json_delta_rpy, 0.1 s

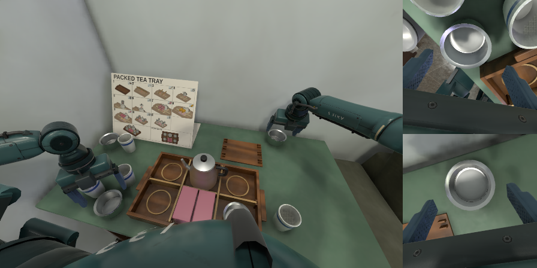R 666 -214 88, 34 -2 -94, -5 -100 0, 99. L 232 353 90, -14 -13 -98, 68 -73 0, 99. Base. Camera 109 20 526, 71 17 -69, 24 -97 0

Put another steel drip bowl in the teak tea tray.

{"left": {"position": {"x": -0.4, "y": 0.8, "z": 0.3}, "rotation": {"roll": -0.1, "pitch": 0.1, "yaw": 0.0}}}
